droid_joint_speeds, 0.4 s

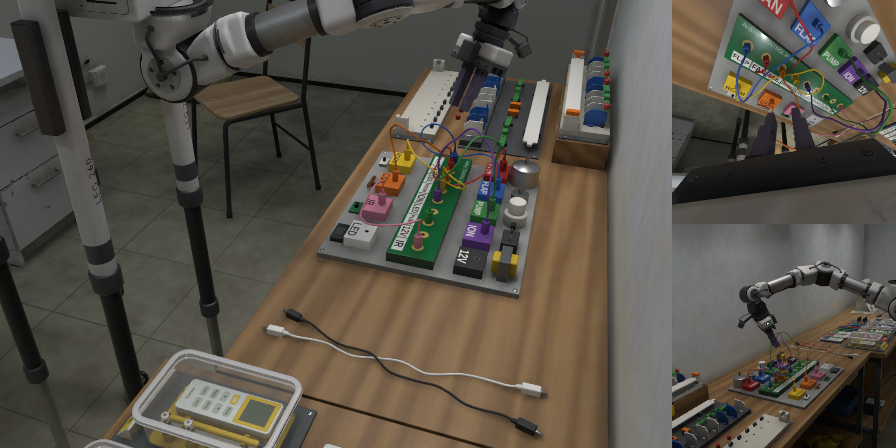R joints 2 114 -110 75 -53 101 20, 686 271 197, -27 -29 -92, 72 -69 0, 22. Torso joints 642. Base. Camera 799 -908 677, -25 80 -55, 95 30 0

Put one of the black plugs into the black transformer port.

[0.98, -0.15, 0.74, 1.12, -0.59, -0.27, -0.41, 0.80, -0.003, 0.000, 0.000, 0.000]
